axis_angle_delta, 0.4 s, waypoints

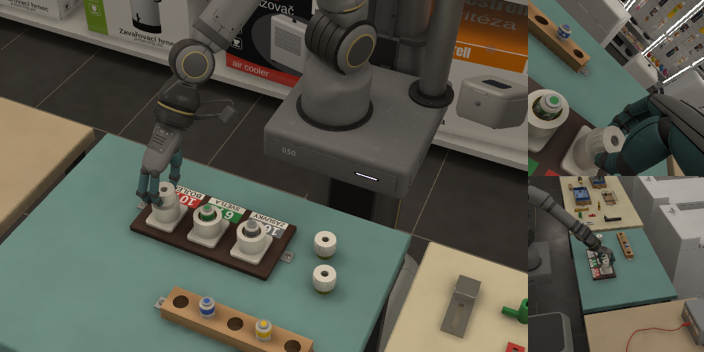R 453 -142 921, 0 0 -100, 99 -15 0, 26, tips 12 19 104, 18 59 105, 3 58 105. Base. Camera 1153 365 1775, -65 -31 -69, -43 90 0

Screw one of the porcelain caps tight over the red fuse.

position: 0.0 0.0 0.1; rotation: -0.01 -0.01 -1.00 23.1; gripper: 1.2; thumb: 0.3 2.1 -0.7; index: -0.1 -1.6 -0.5; middle: 0.1 -0.7 -0.2
base: 0.0 0.0 0.0
